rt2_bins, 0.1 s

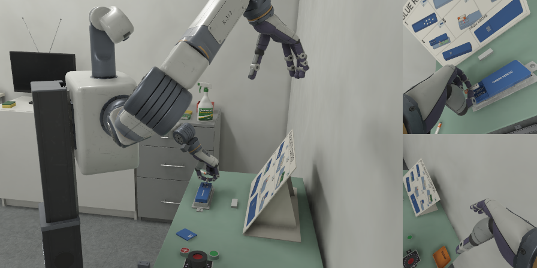R 368 -422 587, 0 0 -100, 100 0 0, 96, tips 15 -12 123, 21 106 124, 4 106 125, -13 107 122, -28 104 102. L 474 136 47, -1 -2 -100, -85 52 0, 0, tips 18 -35 106, 19 -55 108, 7 -44 64, -10 -42 57, -22 -41 52. Base. Camera -166 -1198 733, 39 87 -31, 91 -40 3

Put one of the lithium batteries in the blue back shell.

0 128 128 128 128 128 128 0 128 128 128 128 128 128 128 128 128 128 128 128 128 128 128 128 128 125 128 128 128 255 128 128 128 128 128 128 128 128 128 128 128 128 128 128 128 128 128 128
